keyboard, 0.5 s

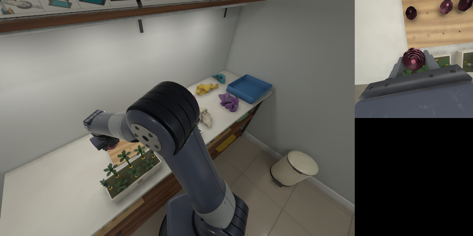R -320 545 342, -23 95 21, 67 0 74, 53. Base. Camera 774, 0 72 69, 100 0 0

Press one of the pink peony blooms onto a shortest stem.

> d30 r8 s96 q3 x10
